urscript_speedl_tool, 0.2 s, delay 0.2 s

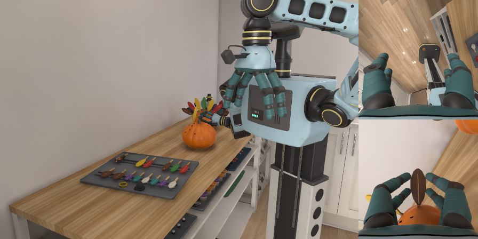R 141 449 1749, -89 0 45, 18 92 35, 28, tips 19 -22 130, 19 22 130, -19 24 130, -19 -24 131. L 164 129 606, 0 100 0, -53 0 85, 112, tips 19 66 131, 19 -66 131, -19 -66 131, -19 66 131. Base. Camera 587, 0 25 97, 100 1 0

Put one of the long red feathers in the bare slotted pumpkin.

speedl(in_tool([-0.017, -0.105, -0.091, 0.01, -0.18, -0.47]), a=5) # right
rq_move(188) # right
set_thumb([0.000, 0.000, 0.000]) # right
set_index([0.000, 0.000, 0.000]) # right
set_middle([0.000, 0.000, 0.000]) # right
set_ring([0.000, 0.000, 0.000]) # right
speedl(in_tool([0.000, 0.000, 0.000, 0.00, 0.00, 0.00]), a=5) # left
rq_move(0) # left
set_thumb([0.000, 0.000, 0.000]) # left
set_index([0.000, 0.000, 0.000]) # left
set_middle([0.000, 0.000, 0.000]) # left
set_ring([0.000, 0.000, 0.000]) # left
set_base([0.000, 0.000, 0.00])
